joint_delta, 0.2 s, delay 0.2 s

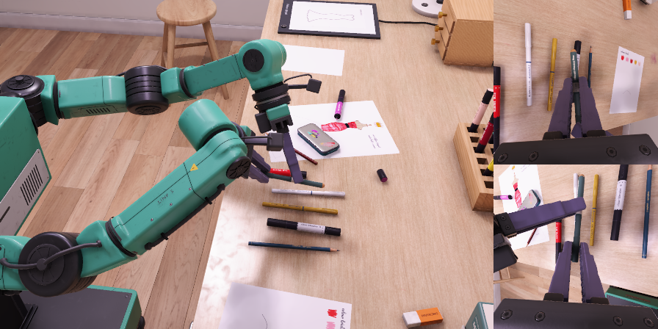R joints 89 5 -50 49 -108 84 47, 587 86 108, 33 49 -81, -6 -84 -54, 11. L joints 86 19 -36 39 -113 89 27, 649 98 97, 37 -46 -81, 15 -83 54, 9. Torso joints 466. Camera 652 -604 743, -10 74 -66, 99 13 -1

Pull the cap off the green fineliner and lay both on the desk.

R483537498601510525557489 L500500500498498496499491
